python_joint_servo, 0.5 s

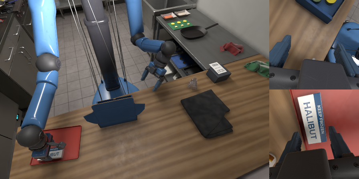R joints 16 42 44 -11 -86 87, 630 -420 849, -5 -19 -98, -98 22 0, 60. L joints 10 4 113 33 -109 -69, 473 171 931, 16 -49 -86, -95 -31 0, 94. Torso joints 709. Base. Camera 920 -63 1553, -57 18 -80, 34 94 -3
right.servo_j([0.281, 0.731, 0.768, -0.198, -1.493, 1.525])
right.gripper.move(0.060)
left.servo_j([0.178, 0.071, 1.965, 0.568, -1.898, -1.212])
left.gripper.move(0.094)
torso.move(0.709)
base.move(0.000, 0.000, 0.000)

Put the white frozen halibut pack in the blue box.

right.servo_j([0.290, 0.759, 0.588, -0.269, -1.329, 1.566])
right.gripper.move(0.057)
